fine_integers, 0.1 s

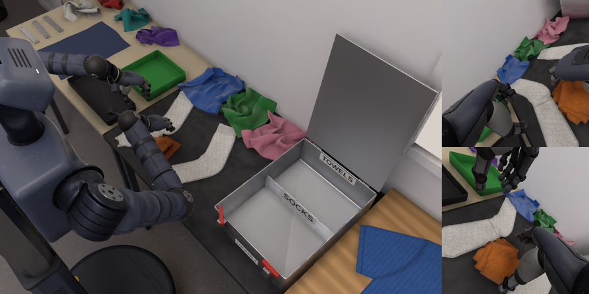R 435 135 890, 0 0 -100, 97 25 0, 96, tips 15 -11 123, 21 104 124, 4 104 125, -12 104 122, -28 103 103. L 468 270 964, 0 0 -100, -98 19 0, 50, tips 15 -14 124, 21 -79 125, 4 -79 125, -12 -80 121, -28 -82 109. Base. Camera -26 -738 2062, 41 46 -79, 73 -68 -1
43472,13472,88973,19263,24777,6,9600,1495,-1071,12346,2145,10423,12441,417,10423,12521,-1249,10444,12198,-2770,10312,10285,46822,26990,96436,-19948,24237,1,4994,1499,-1438,12408,2086,-7931,12540,384,-7933,12505,-1248,-7987,12140,-2770,-8156,10891,0,0,0

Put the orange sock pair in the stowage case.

43487,13449,87034,19266,24772,31,9600,1501,-1003,12368,2141,10427,12439,421,10387,12508,-1247,10462,12194,-2757,10336,10331,46829,26941,96449,-19946,24235,10,4951,1471,-1486,12388,2087,-7969,12519,387,-7927,12509,-1226,-7918,12135,-2761,-8162,10888,3,5,-1
